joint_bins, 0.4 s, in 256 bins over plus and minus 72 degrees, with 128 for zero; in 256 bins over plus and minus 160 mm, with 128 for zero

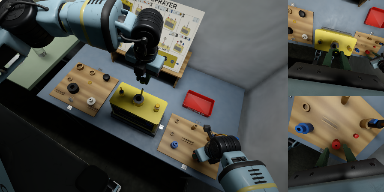R joints 113 72 -110 105 82 -67 -14, 442 -419 63, 0 0 -100, 76 -66 0, 45. L joints 132 -1 -91 70 -74 94 -104, 502 -70 320, -1 0 -100, 7 -100 0, 23. Torso joints 409. Base. Camera 222 -203 769, 43 19 -88, 49 -87 6

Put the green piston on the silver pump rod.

128 128 128 128 128 128 128 105 127 128 127 128 127 128 129 45 128 128 128 128
